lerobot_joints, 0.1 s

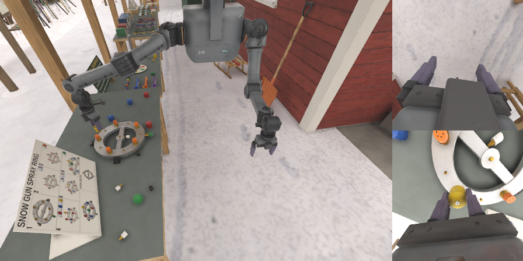R joints 84 32 110 66 73 2 -153, 303 -720 113, -1 0 -100, 60 80 0, 38. L joints 20 -1 -5 82 4 -102 2, 542 206 48, 0 0 -100, 0 -100 0, 94. Torso joints 530. Base. Camera 1157 -175 832, -73 4 -69, 8 100 -3
{"right_j1.pos": 84.1, "right_j2.pos": 31.6, "right_j3.pos": 110.2, "right_j4.pos": 66.5, "right_j5.pos": 72.5, "right_j6.pos": 2.5, "right_j7.pos": -152.5, "right_grip.pos": 41, "left_j1.pos": 19.7, "left_j2.pos": -1.2, "left_j3.pos": -5.4, "left_j4.pos": 81.9, "left_j5.pos": 3.7, "left_j6.pos": -101.6, "left_j7.pos": 1.9, "left_grip.pos": 100, "t1.pos": 530.4, "forward.pos": 0.0, "left.pos": 0.0, "turn_left.pos": 0.0}

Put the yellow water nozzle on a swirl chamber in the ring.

{"right_j1.pos": 81.9, "right_j2.pos": 34.1, "right_j3.pos": 111.4, "right_j4.pos": 57.6, "right_j5.pos": 72.3, "right_j6.pos": 3.1, "right_j7.pos": -154.7, "right_grip.pos": 35, "left_j1.pos": 19.6, "left_j2.pos": -1.2, "left_j3.pos": -5.4, "left_j4.pos": 81.9, "left_j5.pos": 3.7, "left_j6.pos": -101.6, "left_j7.pos": 1.9, "left_grip.pos": 100, "t1.pos": 530.4, "forward.pos": 0.0, "left.pos": 0.0, "turn_left.pos": 0.0}
